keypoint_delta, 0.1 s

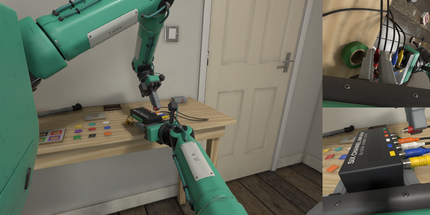R -53 277 669, -56 7 82, 83 1 56, 60. L -16 241 758, 34 78 -52, 45 -62 -64, 10. Camera 324, 0 31 95, 100 0 0

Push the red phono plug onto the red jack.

R500500500507499506491499494 L499502496495506507504494494
